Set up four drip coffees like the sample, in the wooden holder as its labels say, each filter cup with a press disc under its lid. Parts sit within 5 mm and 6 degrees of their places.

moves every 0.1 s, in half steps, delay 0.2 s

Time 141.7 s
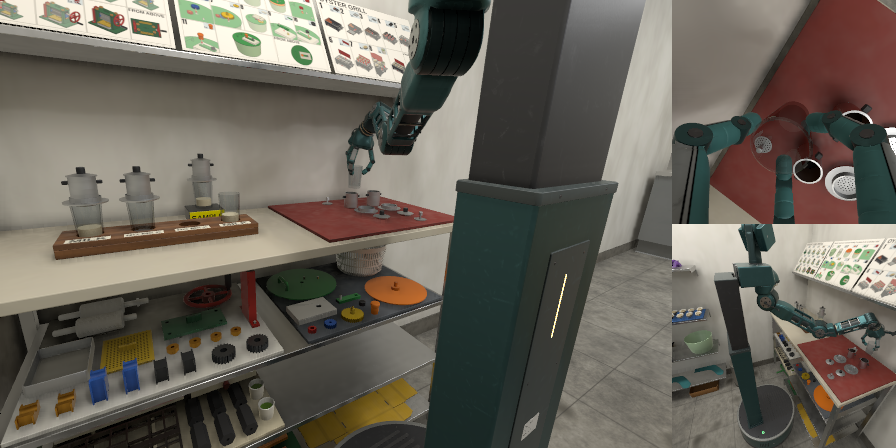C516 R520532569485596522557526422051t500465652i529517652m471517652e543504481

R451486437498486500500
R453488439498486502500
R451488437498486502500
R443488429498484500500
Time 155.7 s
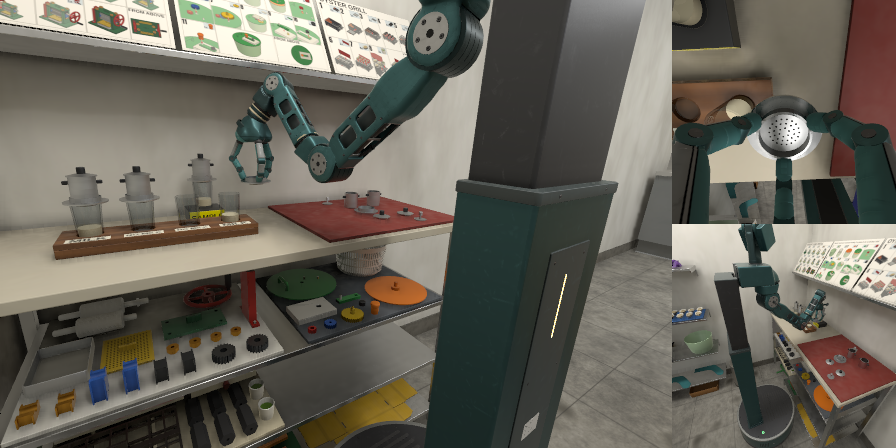C516 R443531480500600500600500498052t500466652i530517652m470517652e498518448

R463498471500496502500
R484500486
R496500496
hold
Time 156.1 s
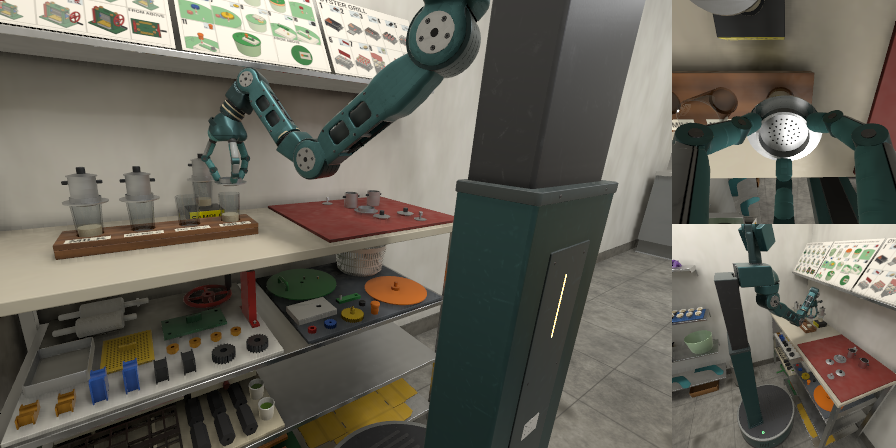C516 R430530469500600500600500502052t500466652i530517652m470517652e491515442

hold
R502512500
R502524502
R502526502i488493496m513492496
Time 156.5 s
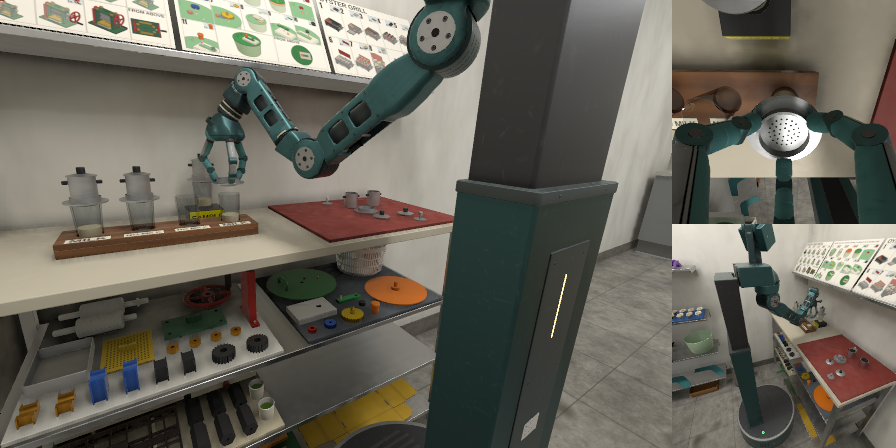C516 R430530469500600500600500503052t500466652i530517652m470517652e491515442

R500520502
R500518500
R500516500t500507498i491495497m509494497
R500510500t500503499i497498499m503498499
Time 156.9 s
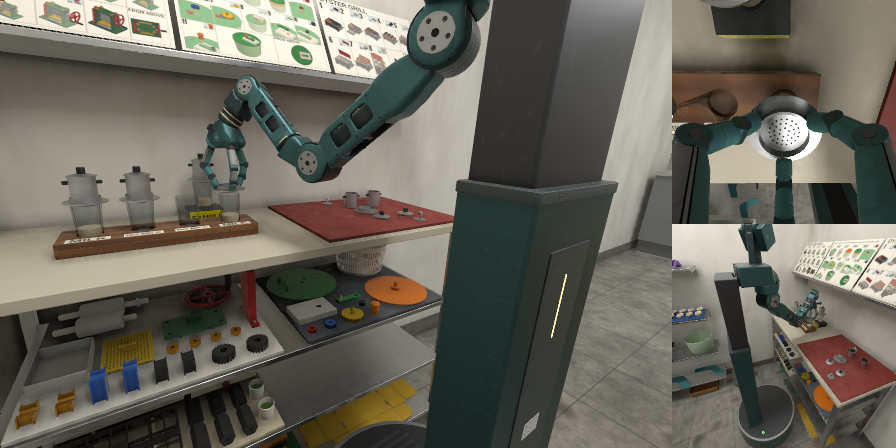C516 R430535469500600500600500503052t500466652i530517652m470517652e492517441

R500506500t500499500i501500500m499500500
Rt500499500m499501500
Rt500498500i501501500m498501500
Rt500498500i502501500m498501500
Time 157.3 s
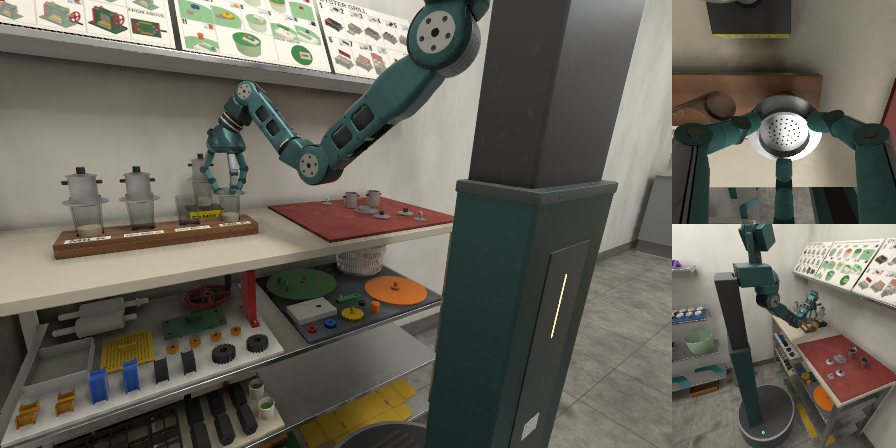C516 R430538469500600500600500503055t500464652i531518652m469518652e493518441

Rt500495500i504502500m496502500
Ri505503500m495503500
Ri505503500
R500494500i504503501m496502501
R500480500m497502501
